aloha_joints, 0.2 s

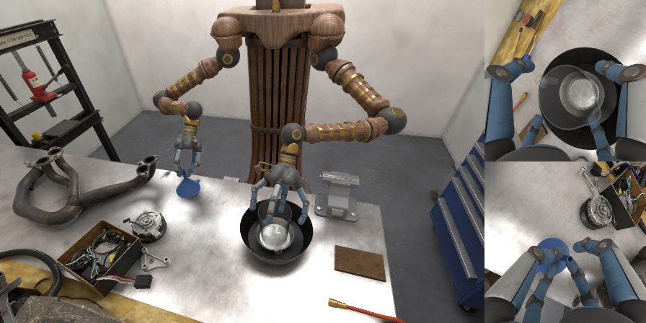R joints 74 63 -95 134 34 -87 151, 650 -305 118, 61 -5 -79, -11 -99 -2, 12, tips 0 -17 180, 35 0 179, 0 15 178, -35 0 179. L joints 45 73 -89 111 41 -75 149, 807 137 144, 63 -9 -77, -14 -99 -1, 157, tips 0 88 179, 89 0 179, 0 -89 179, -89 0 179. Torso joints 379. Camera 1365 212 856, -73 -24 -64, -26 96 -7
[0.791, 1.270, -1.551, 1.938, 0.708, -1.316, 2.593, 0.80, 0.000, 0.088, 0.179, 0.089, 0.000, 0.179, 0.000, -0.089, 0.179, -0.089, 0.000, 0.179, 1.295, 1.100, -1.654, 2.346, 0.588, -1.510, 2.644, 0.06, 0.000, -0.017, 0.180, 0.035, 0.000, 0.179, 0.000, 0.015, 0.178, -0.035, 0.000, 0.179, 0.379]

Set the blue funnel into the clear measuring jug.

[0.816, 1.307, -1.513, 2.012, 0.763, -1.363, 2.615, 0.81, 0.000, 0.089, 0.179, 0.088, 0.000, 0.179, 0.000, -0.089, 0.179, -0.088, 0.000, 0.179, 1.294, 1.108, -1.548, 2.355, 0.717, -1.506, 2.646, 0.00, 0.000, -0.009, 0.176, 0.035, 0.000, 0.179, 0.000, 0.008, 0.175, -0.035, 0.000, 0.179, 0.378]
